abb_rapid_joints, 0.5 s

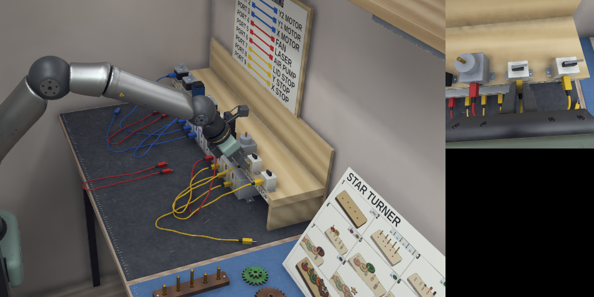R joints 104 35 6 78 9 34 -21, -56 -711 142, 4 -57 -82, -100 -8 0, 11. Torso joints 435. Camera -1267 -195 1025, 79 -30 -54, -33 -94 4
MoveAbsJ [103.9,35.0,5.7,78.2,9.0,33.6,-20.9], vmax, fine, tool0;
g_MoveTo 10.6;
Set_torso [434.6];

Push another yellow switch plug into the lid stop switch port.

MoveAbsJ [103.9,34.9,5.8,78.5,9.0,33.2,-21.0], vmax, fine, tool0;
g_MoveTo 22.6;
